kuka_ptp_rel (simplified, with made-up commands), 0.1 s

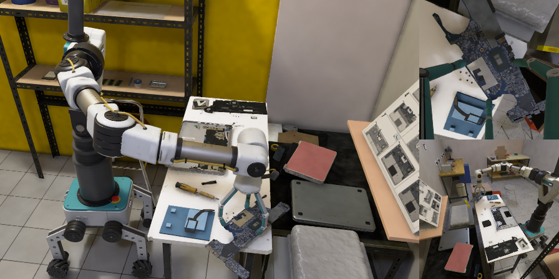R joints 110 65 -112 65 -81 80 -74, 617 -514 791, 1 0 -100, -28 -96 0, 110, tips 0 -59 199, 54 31 199, -54 31 199. Torso joints 228. Camera 465 -1292 1668, 4 81 -59, 100 -2 4

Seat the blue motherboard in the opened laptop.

PTP_REL {A1 0.25, A2 -0.07, A3 0.13, A4 1.97, A5 -0.31, A6 0.07, A7 6.28}
GRIP(95.0)
